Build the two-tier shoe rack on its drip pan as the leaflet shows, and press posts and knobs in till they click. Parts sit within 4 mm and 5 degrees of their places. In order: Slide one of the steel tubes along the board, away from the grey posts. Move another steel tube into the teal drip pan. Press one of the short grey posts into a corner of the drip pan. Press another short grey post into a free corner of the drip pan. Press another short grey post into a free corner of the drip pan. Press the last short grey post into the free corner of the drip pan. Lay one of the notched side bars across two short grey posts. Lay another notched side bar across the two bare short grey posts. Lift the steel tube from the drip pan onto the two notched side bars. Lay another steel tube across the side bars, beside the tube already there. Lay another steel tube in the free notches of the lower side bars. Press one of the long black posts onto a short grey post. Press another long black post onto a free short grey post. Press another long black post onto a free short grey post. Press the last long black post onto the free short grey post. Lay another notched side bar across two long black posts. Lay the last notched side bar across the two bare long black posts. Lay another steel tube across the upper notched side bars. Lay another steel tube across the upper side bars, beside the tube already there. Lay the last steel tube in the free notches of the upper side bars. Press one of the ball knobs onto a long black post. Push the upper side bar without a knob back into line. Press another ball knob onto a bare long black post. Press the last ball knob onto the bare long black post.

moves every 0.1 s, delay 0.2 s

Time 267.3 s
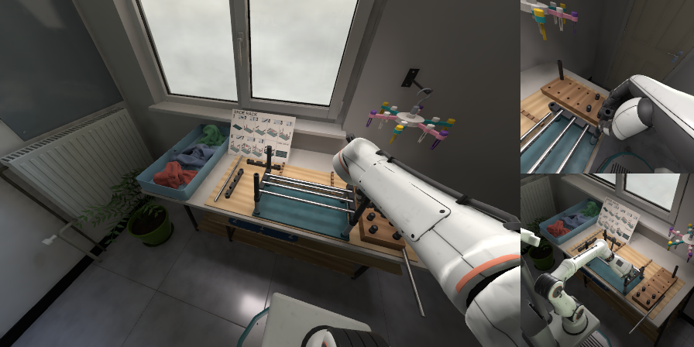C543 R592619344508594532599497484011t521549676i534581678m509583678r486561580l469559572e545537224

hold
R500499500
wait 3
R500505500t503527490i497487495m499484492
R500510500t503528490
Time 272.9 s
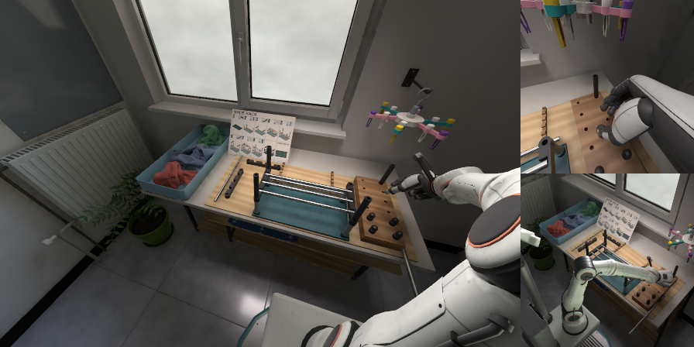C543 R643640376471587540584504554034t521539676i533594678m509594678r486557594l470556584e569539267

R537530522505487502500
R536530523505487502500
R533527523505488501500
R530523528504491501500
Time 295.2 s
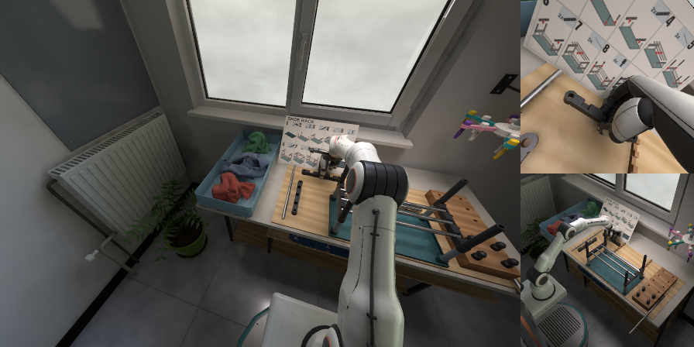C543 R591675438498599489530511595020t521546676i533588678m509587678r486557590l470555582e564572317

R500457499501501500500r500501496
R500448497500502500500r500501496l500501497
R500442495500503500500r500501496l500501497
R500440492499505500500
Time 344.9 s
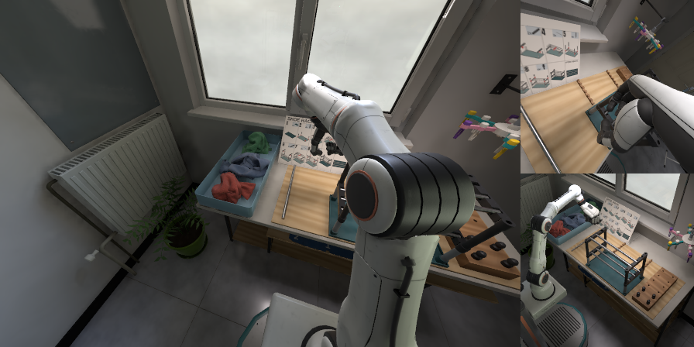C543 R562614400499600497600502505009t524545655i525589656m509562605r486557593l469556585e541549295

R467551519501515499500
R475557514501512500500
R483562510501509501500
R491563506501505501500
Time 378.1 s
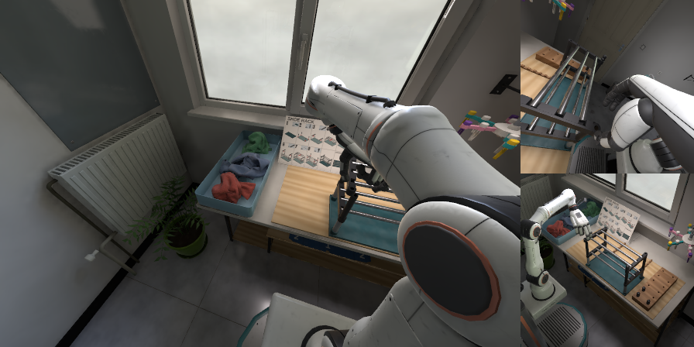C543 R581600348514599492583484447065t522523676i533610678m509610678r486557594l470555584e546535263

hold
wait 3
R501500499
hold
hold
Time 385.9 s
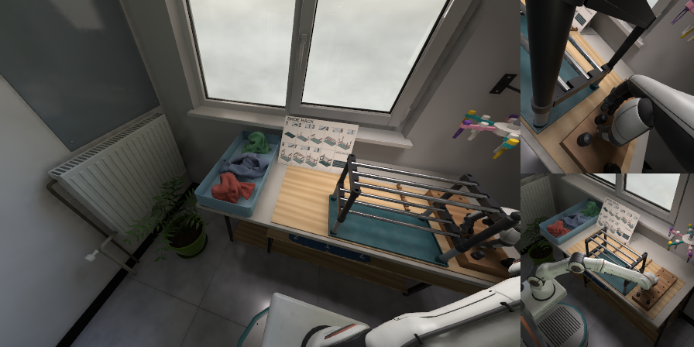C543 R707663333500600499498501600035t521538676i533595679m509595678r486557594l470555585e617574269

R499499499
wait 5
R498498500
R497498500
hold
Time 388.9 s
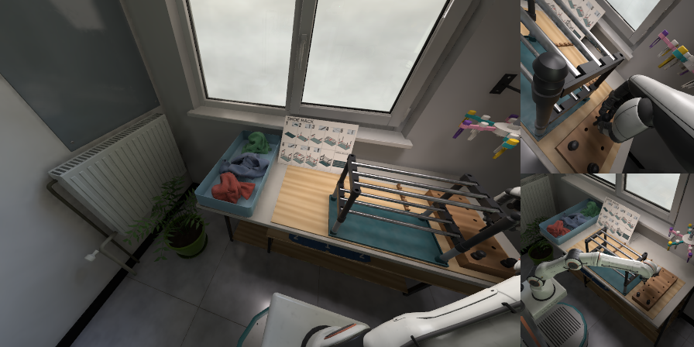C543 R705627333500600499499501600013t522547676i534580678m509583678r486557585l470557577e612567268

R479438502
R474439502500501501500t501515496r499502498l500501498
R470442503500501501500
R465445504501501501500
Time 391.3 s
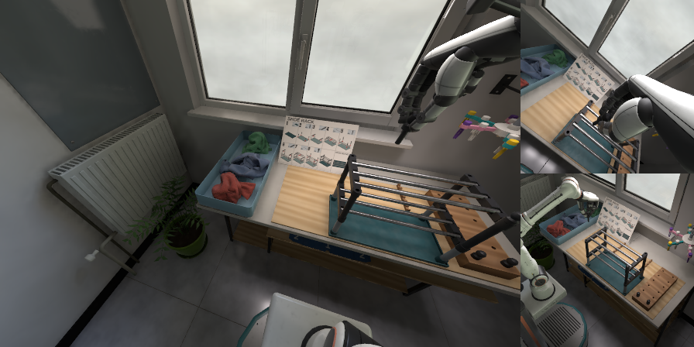C543 R586552347502600503516496599013t522547676i533581678m509583678r486561579l469559572e538536230

R497561501
R500556500
R501546499
R502532499
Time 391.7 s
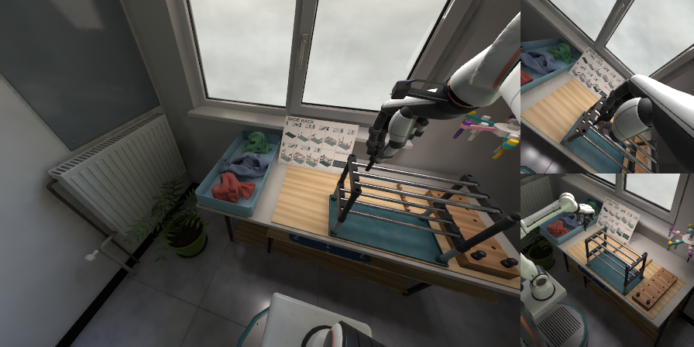C543 R581578347502600504516496599013t522547676i533581678m509583678r486561579l469559572e534538222

R502519500
R501508500
hold
hold
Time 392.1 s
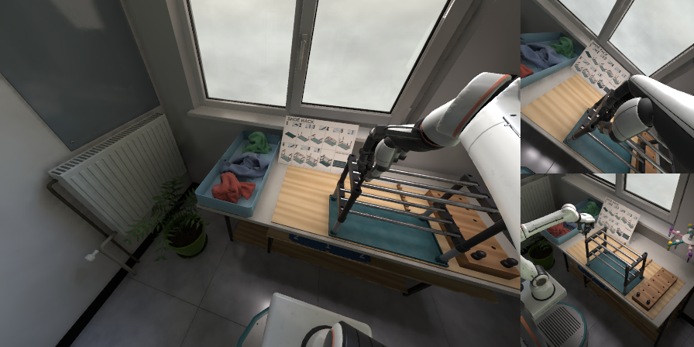C543 R582591347502600504516496599013t522547676i533581678m509583678r486561579l469559572e533539220

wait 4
R502500500
hold
hold
hold
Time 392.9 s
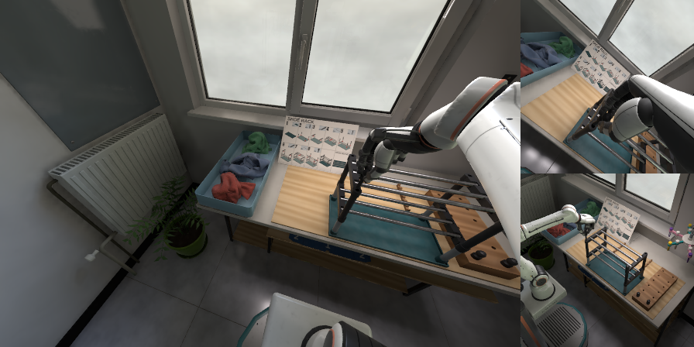C543 R582591347502600504516496599013t522547676i533581678m509583678r486561579l469559572e533539221

R500501500499500499500
R500503500498500498500
R500505500497500498500
R501506500
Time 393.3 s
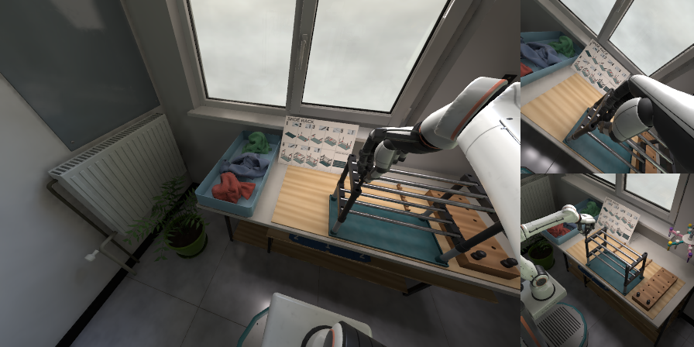C543 R582591347503600503516497599013t522547676i533581678m509583678r486561579l469559572e534539221

R501506500499500499500
R500506500
hold
hold
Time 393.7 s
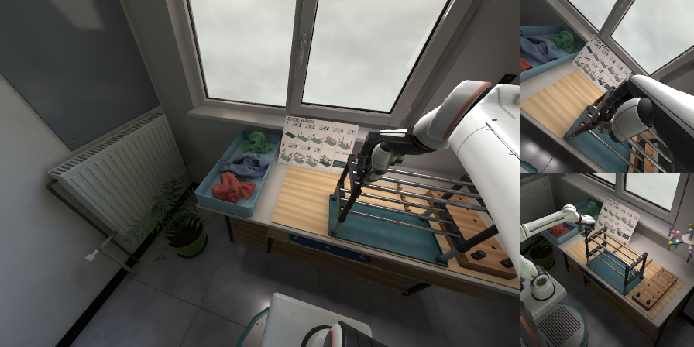C543 R582594347505600500516499599013t522547676i533581678m509583678r486561579l469559572e535538221

hold
hold
hold
R500504499
R500508499
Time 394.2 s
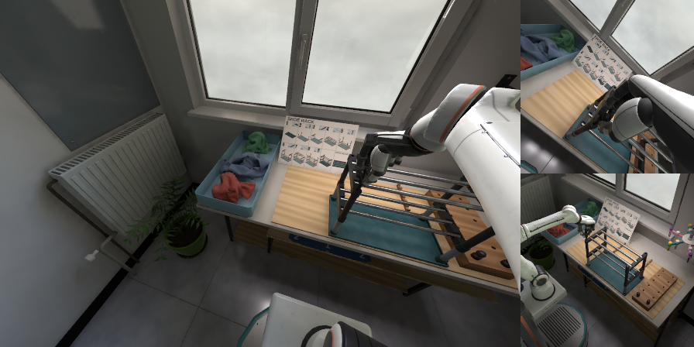C543 R582594348505600500516499599013t522547676i533581678m509583678r486561579l469559572e535538221

R500510499
R500509499
R500509499
R500508500
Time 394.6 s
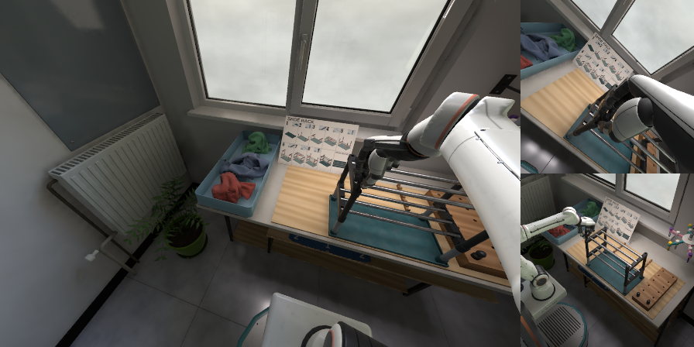C543 R582598347505600500516499599013t522547676i533581678m509583678r486561579l469559572e534539221

hold
hold
hold
hold
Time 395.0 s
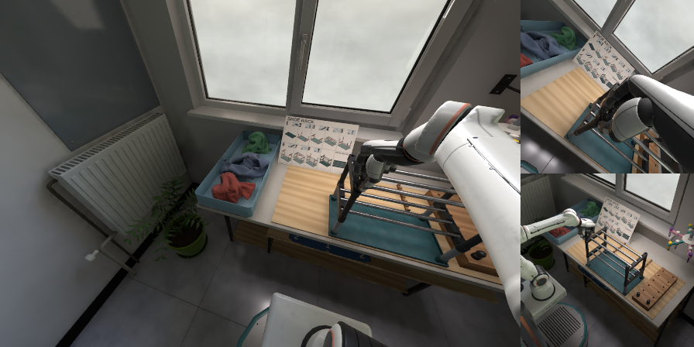C543 R582601347505600500516499599013t522547676i533581678m509583678r486561579l469559572e534539221

hold
R501505500t502523492i498490496m499487494
R501511500t502527491i498488496m499485493
R501513500
R501512499t502526491
R501515499
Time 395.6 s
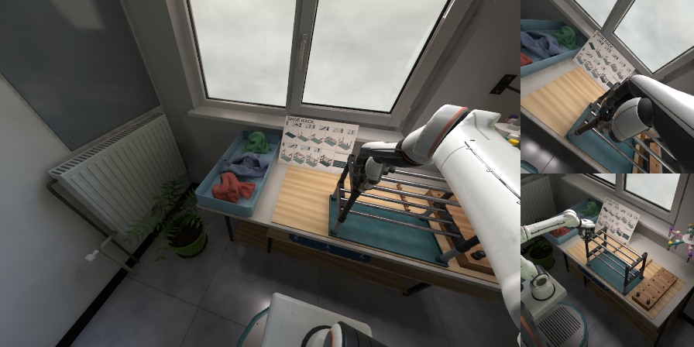C543 R582603347505600501516499599011t522548676i534580677m509582678r486561579l469559572e534539221

R501519500i497488495m499486494
R501518500
hold
R501512500
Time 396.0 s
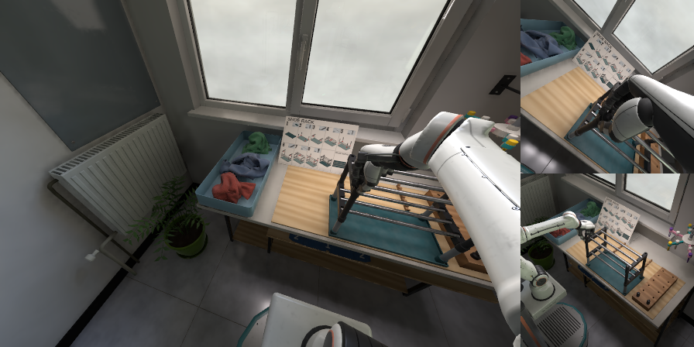C543 R582604348505600502516497599011t522548676i534579677m509582677r486561579l469559572e534539221

R501507500
R502502500
R502498500
R501497500
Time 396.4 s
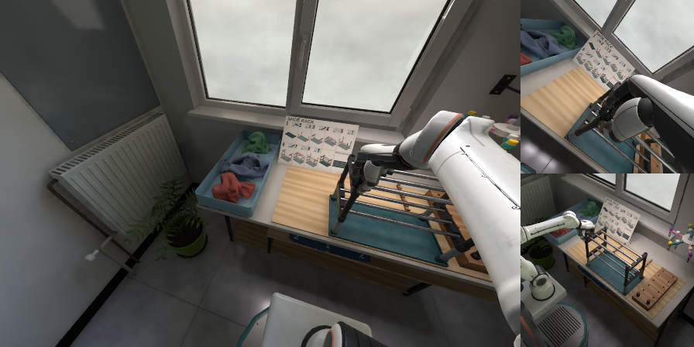C543 R582604348505600501516498599011t522548676i533579677m509582677r486561579l469559572e534539221

hold
hold
R501498500t501514496i499494498m500493497
R501499500t499500500i500499500m500499500
Rt500499500i500501500m500501500
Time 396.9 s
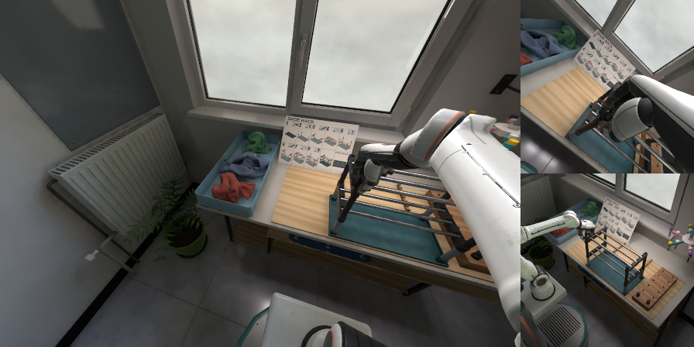C543 R582604347505600501516499599011t522548676i534579677m509582678r486561579l469559572e534539220

Rt500499500i500502500m500502500
Rt500499500i500503500m500503500
R501500499t500498500i500503500m500503500
Rt499492499i500512500m500510500r500498505l501498505
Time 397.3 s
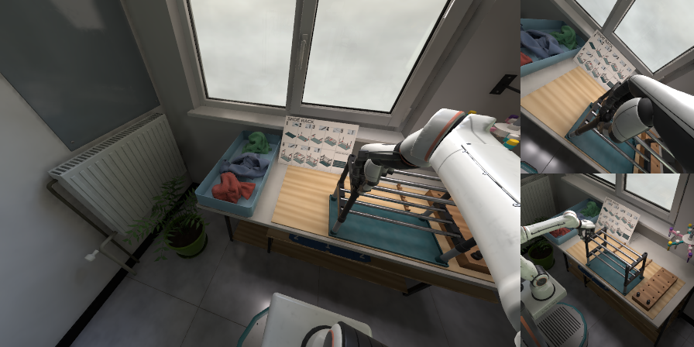C543 R582604347505600501516499599017t522545677i534582677m509584678r486561579l469559572e534539221

Rt499491500
R500499499t500496500m500507500r500498509l501498508
R500495499r500498507
R500484499r500501505l501499505
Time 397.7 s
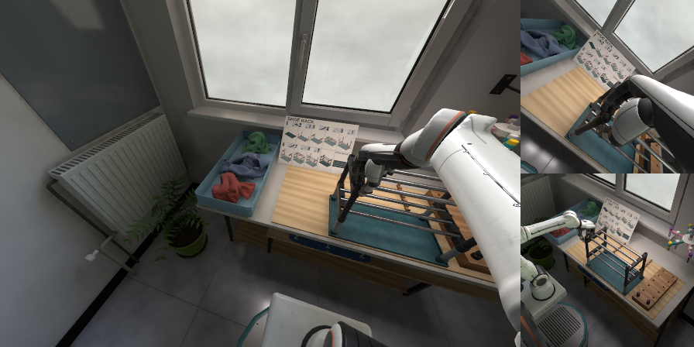C543 R582603347505600501516499599035t521537676i534593677m509594678r486559586l469557578e534539220

R500471499r500500503
R502456500i500501500r500500503l500500502
R504446500l500500502
R508440501r500499502
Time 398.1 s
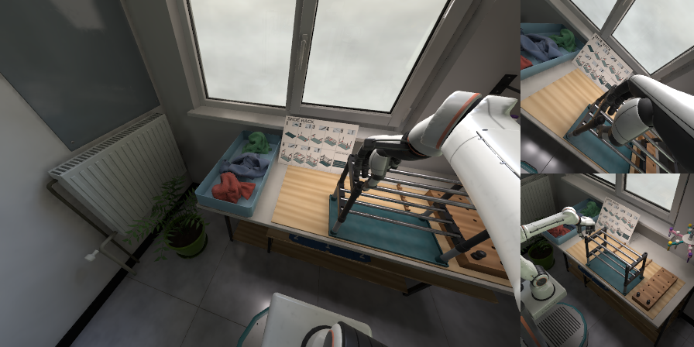C543 R582591347505600501516498599035t521538676i534594677m509595678r486558592l470556583e534539221

R514439502499501501500
R524443504499502501500
R533450505
R541462505500502500500
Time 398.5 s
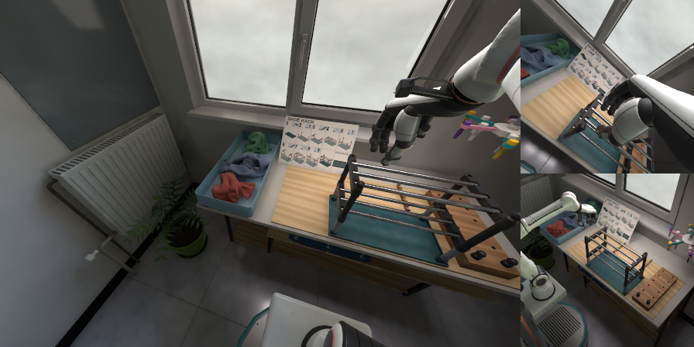C543 R588565348504600501518499598035t521538676i534595677m509595678r486557594l470556585e537536230

R550472506500503500500
R557485507499504500500
R562496508499504500500
R565506508500504500500
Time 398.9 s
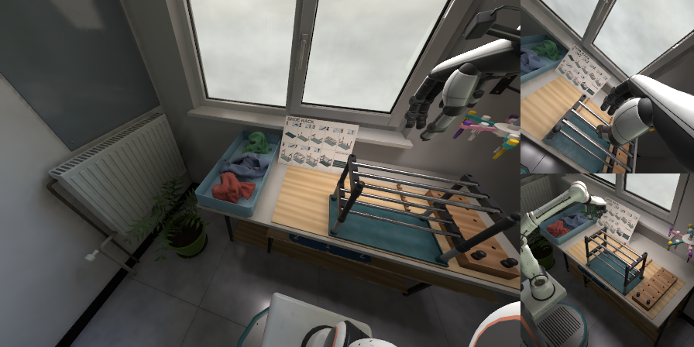C543 R608552351504600500521499598035t521538676i534595677m509595678r486557594l470556585e546534245

R564513507500504500500
R563518505500504500500
R562522502500504500500
R561525497501505499500
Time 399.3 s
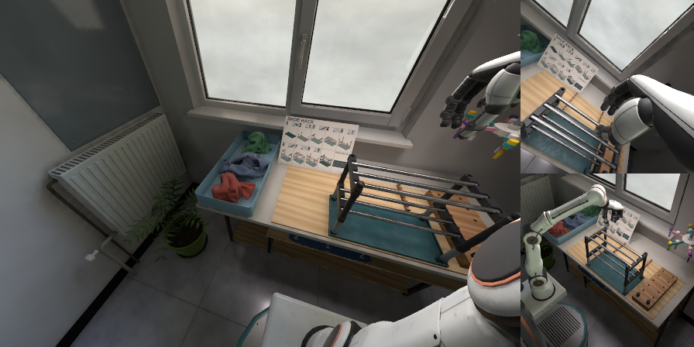C543 R635556354502600499527500596035t521538676i534595677m509595678r486557594l470556585e560535259

R559527492501505499500
R557528487500505499500
R555529482500505500500
R553530476500505500500
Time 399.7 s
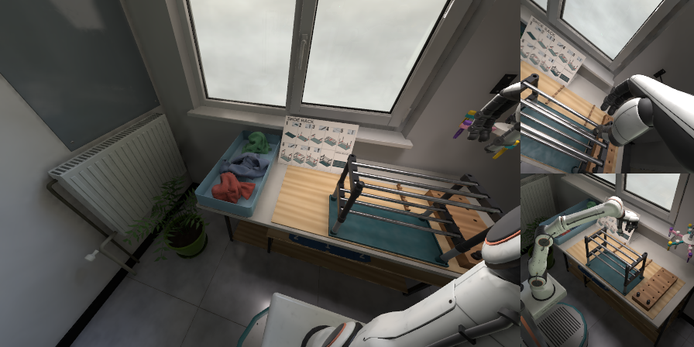C543 R660568351501600499533501594035t521538676i534595677m509595678r486557594l470556585e573540265

R551531471500506499500
R544533469501506499500
R539537467501505499500
R534541466500505500500
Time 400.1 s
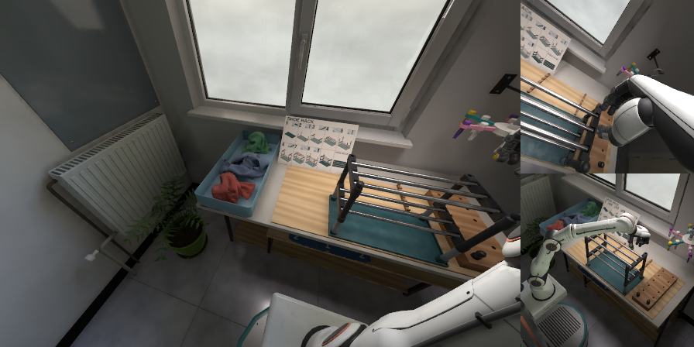C543 R682581340500600499540501592035t521538676i534595677m509595678r486557594l470556585e583544264

R530546466500504500500
R524549469500504499500
R520553473499504499500
R515556478
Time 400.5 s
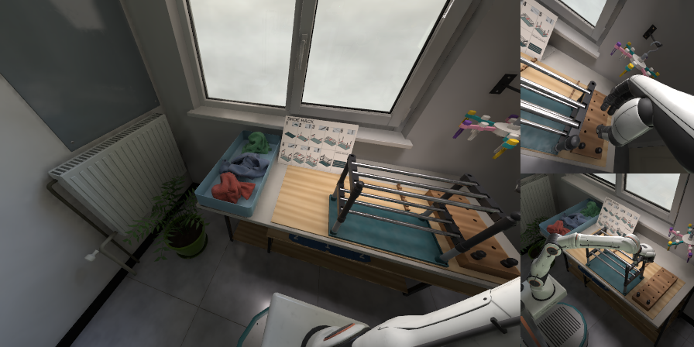C543 R695601326500600500546501589035t521538676i534595677m509595678r486557594l470556585e588545261

R512559483500502500500
R508561488
R505562493500501499500
R501563497
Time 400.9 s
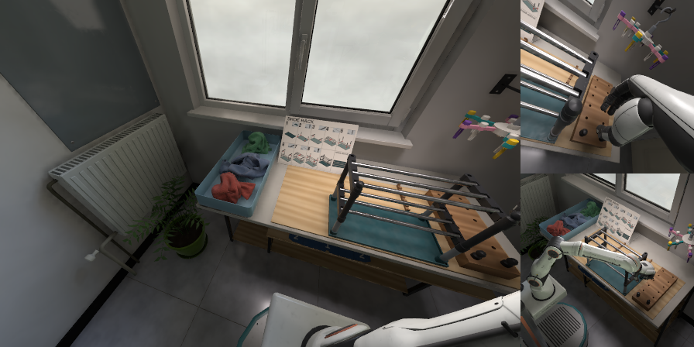C543 R701627319499600499548501588035t521538676i534595677m509595678r486557594l470556585e593548260

R499561499
R498553500
R498545500
R498531500
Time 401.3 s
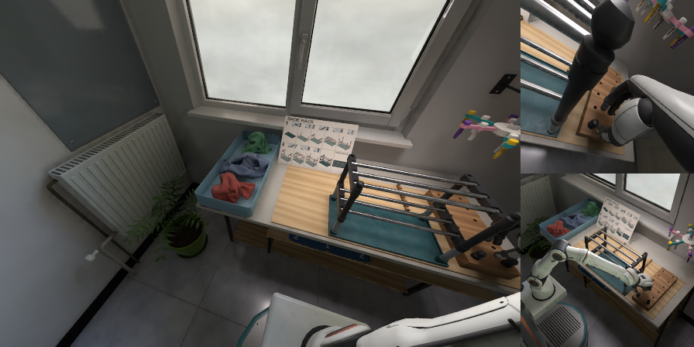C543 R702654318499600499548501588035t521538676i534595677m509595678r486557594l470556585e599552261

R498520500
R499509500
hold
hold
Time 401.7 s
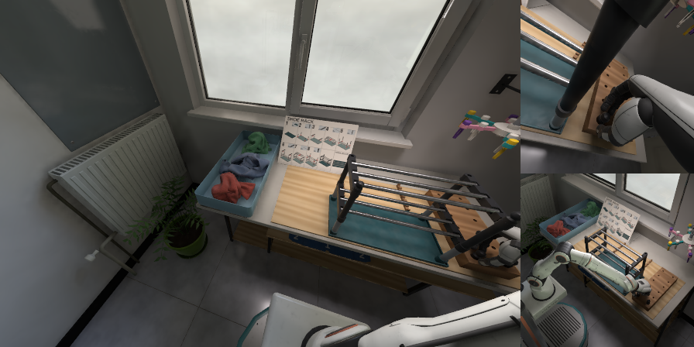C543 R702664318499600499548501588035t521538676i534595677m509595678r486557594l470556585e601554262

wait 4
R498498500
R497498500
hold
hold
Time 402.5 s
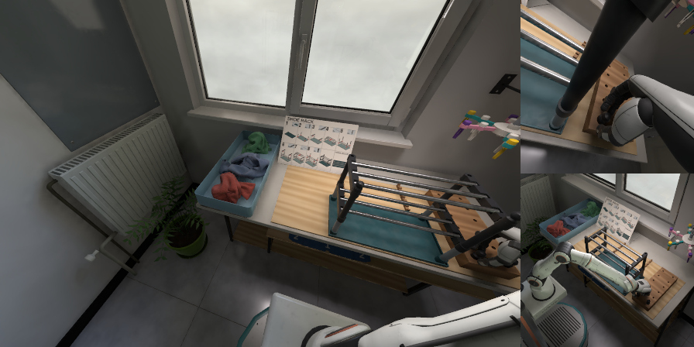C543 R702664318500600499548501588035t521538676i534595677m509595678r486557594l470556585e601554262

hold
R499498500t500504500i500497500m500495500
hold
Rt500504500i500497500m500495500
Rt500503500i500497500m500495500
Rt500503500i500497500m500495500
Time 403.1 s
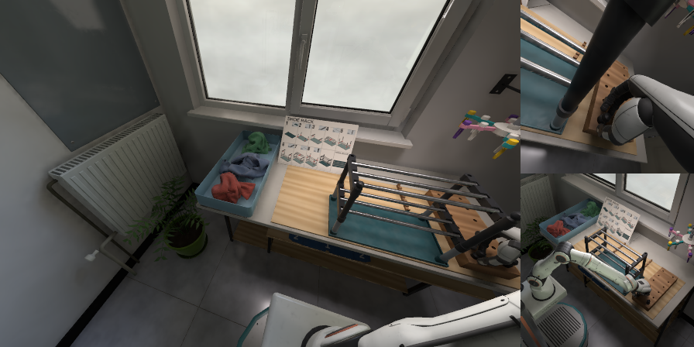C543 R702663318500600499548501588028t522541676i534592677m509590678r486557594l470556585e601554262

Rt500503500i500497500m500495500
Rt500503500i500497500m500495500
Rt500503500i500497500m500495500
Rt499499501i500497501m500499500
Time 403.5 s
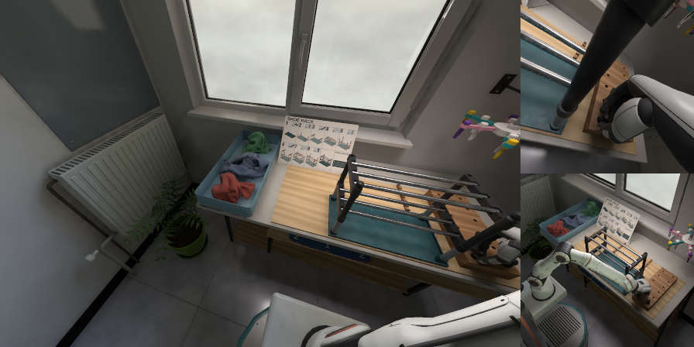C543 R702663318500600499548501588020t522545676i534588677m509584678r486557594l470556585e601554262

R498496500t499499500i500497500
R498485500i500495500
R499470500i500495500
R499453500i500495500
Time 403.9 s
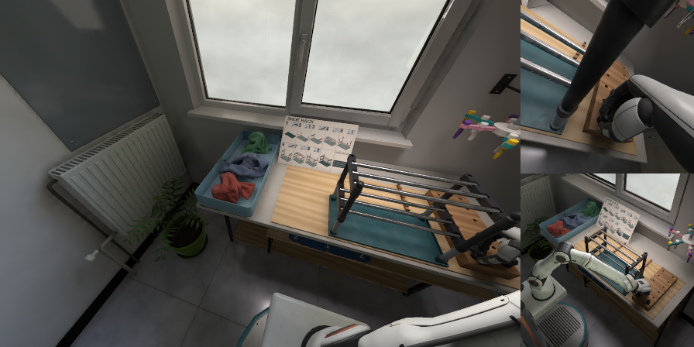C543 R701662318500600499548501588018t521544677i534584678m509583678r486557594l470556585e600553262

R499444500t501504499i499499499m500498499
R499438500t501511497i499498498m500496498r500500497l501500498
R499436500t502517496i498495498m500493497r500500496l501501496
R499436500t502518495i498492498m500492497r500500496
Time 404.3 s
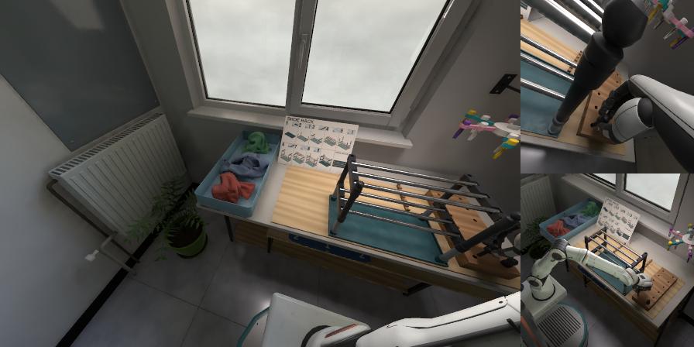C543 R702642318500600500548500588016t521544677i534581678m509582678r486557594l470556584e594548260

R498436502i498491497r500500496l501501496
R494437506500501501500t501515496m499491496r500500496l501501497
R490438511r500500496l500501497
R485442518500502500500r500501496l500501497
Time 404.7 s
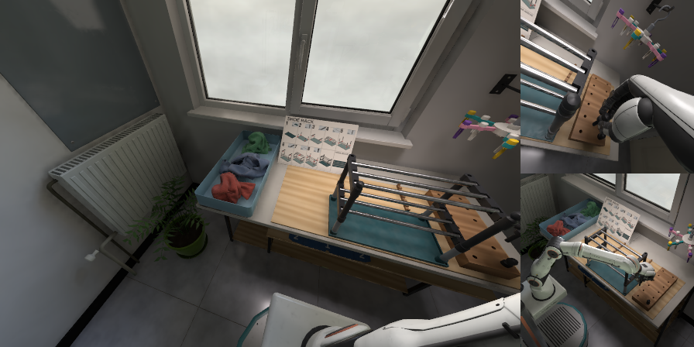C543 R701615319500600499549500587013t522548676i534582678m509582678r486557588l470557579e590546259

R479447524500502500500
R472455533500503500500r499501496l500501497
R467464539500504500500
R462475543500504499500r499501497l500501497
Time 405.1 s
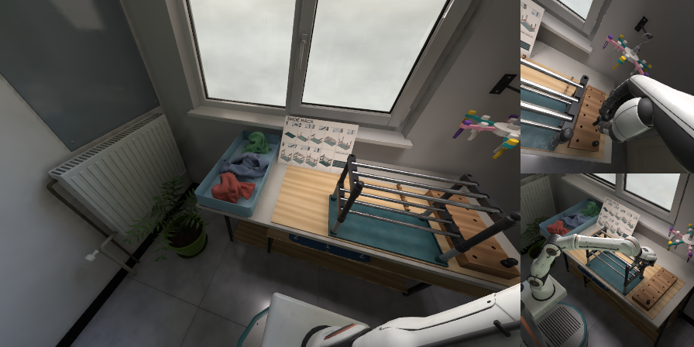C543 R694590327500600500552500585013t521547676i533581678m508581678r486558584l470558576e585544262

R459483544501504499500
R457492544501504500500r500502498
R454498544501504500500
R453502541501504499500
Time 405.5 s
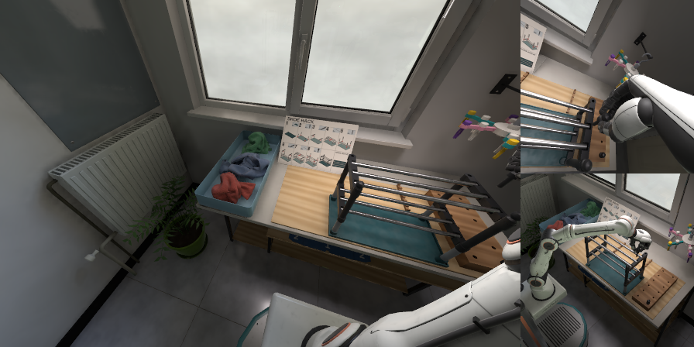C543 R678581346501600500558499582013t521547676i533581678m508581678r486559580l469559573e575540265

R451502539502504499500
R448502537502505500500
R447502535501505500500
R447502533501504500500
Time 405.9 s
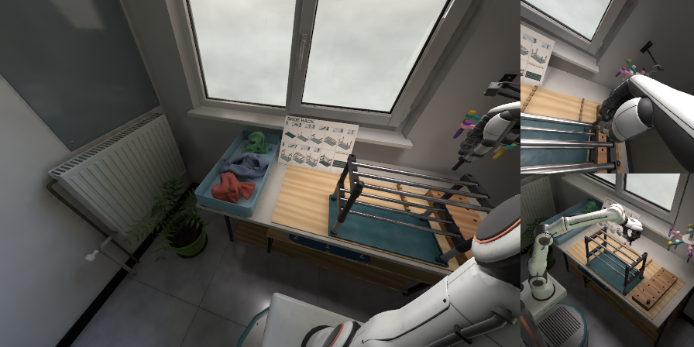C543 R657582364502600501563498577013t521547676i533581678m508581678r486560580l469559572e564537265

R445503531501504500500
R445503528501504500500
R443503527501504500500
R443502524500504500500
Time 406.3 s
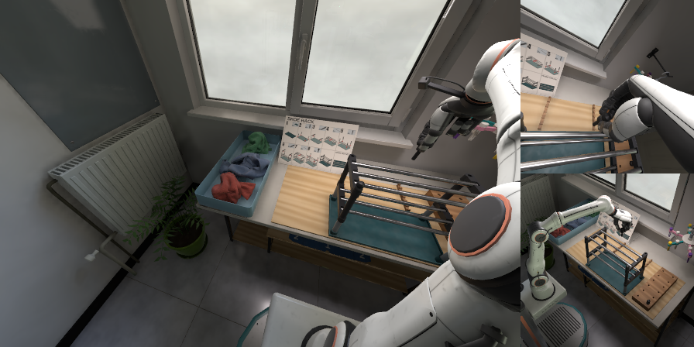C543 R634583379504600502569496573013t521547676i533581678m508581678r486560580l469559572e557536264

R443503523500504501500
R446503521501504501500
R452503518501504500500t500515495r500502499
R466506512
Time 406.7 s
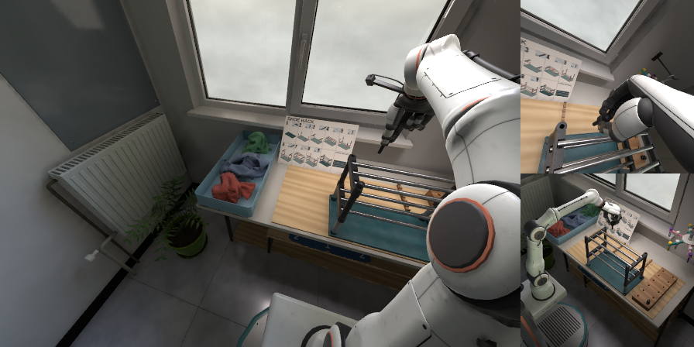C543 R609584390505600503573495568013t521547676i533581678m508581678r486560580l469559572e553536265

R480509507500501501500
R492511502
R498510500
R500507498t501513497i499494498m500493497
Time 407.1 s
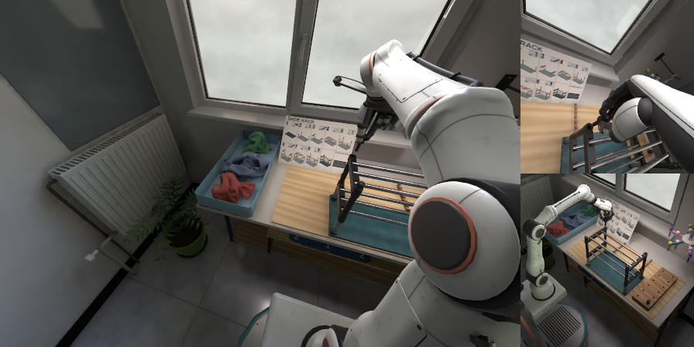C543 R596588395506600503576494565012t521547676i533581678m508581678r486561579l469559572e551536267

Rt500510498i499495499m500494498
Rm500494497
hold
Ri499495498
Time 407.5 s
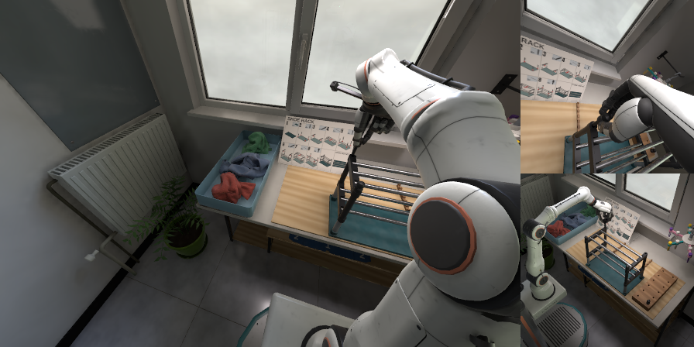C543 R596590395505600503576494565013t520547676i534581678m509582678r486561579l469559572e551536266

hold
hold
hold
hold
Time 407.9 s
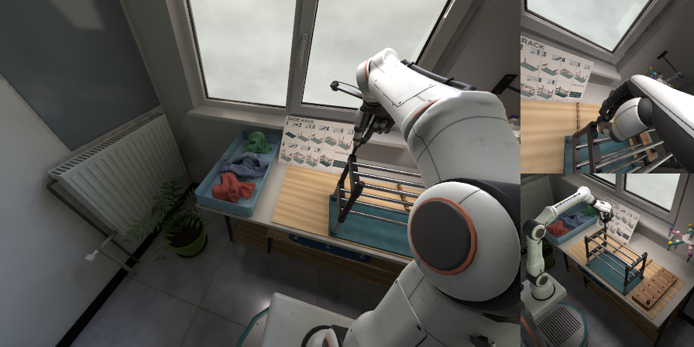C543 R596590395505600503576494565013t520547677i534581678m509582678r486561579l469559572e551536266

R502499498
hold
hold
hold
R500500499498500500500
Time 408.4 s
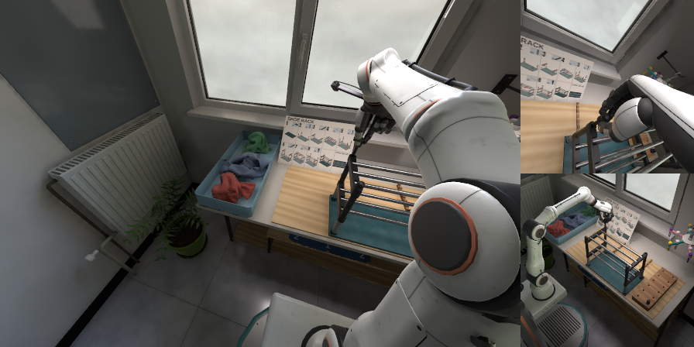C543 R596590395505600503576494565013t520547677i534581678m509582678r486561579l469559572e551536266

R501502500497500501500
R501504500498500502500
R501505499498500501500
R501505499
R501505499500500500500
